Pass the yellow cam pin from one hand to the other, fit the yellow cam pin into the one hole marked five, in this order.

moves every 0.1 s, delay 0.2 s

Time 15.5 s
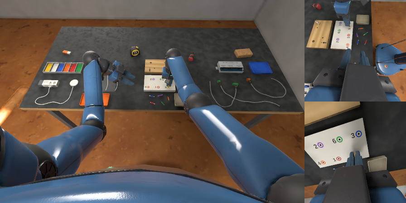C560 R529688388500600500600500490006e544616311 L477661374571570503491514401030e445640296

R501509497
R501510497
hold
R501506498
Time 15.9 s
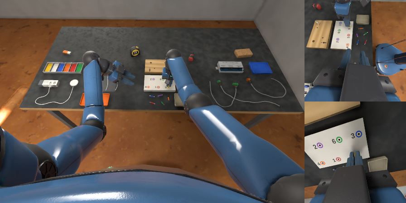C560 R529689388500600501599501490006e544616311 L477661374571570503491514401030e445640296

R500502499
R500499499
R500497499
R500499499
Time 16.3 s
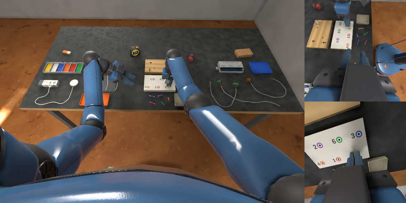C560 R529689388500600500599500490006e544616310 L477661374571570503491514401030e445640295

R500501499
hold
hold
hold
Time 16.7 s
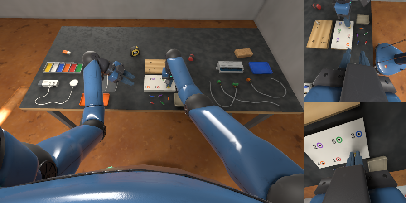C560 R529689388500600500599500490006e544616310 L477661374571570503491514401030e445640295

R500501499499501500524
hold
R500501499500500500500
hold
